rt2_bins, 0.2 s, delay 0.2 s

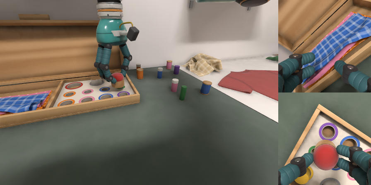R 525 -116 73, 0 -1 -100, -48 88 -1, 34, tips 0 -25 145, 12 26 147, -12 26 146. L 485 243 84, 88 -10 -47, -41 -66 -63, 29, tips 0 24 145, 12 -23 147, -12 -23 147. Base. Head -24 30. Camera 183 -37 210, 79 -35 -50, -41 -91 0

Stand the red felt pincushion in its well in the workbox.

0 135 149 127 128 129 138 217 128 128 128 128 128 128 128 128 128 128 128 128 128 128 128 195 128 128 128 128 128 128 128 128 128 128 128 128 128 128
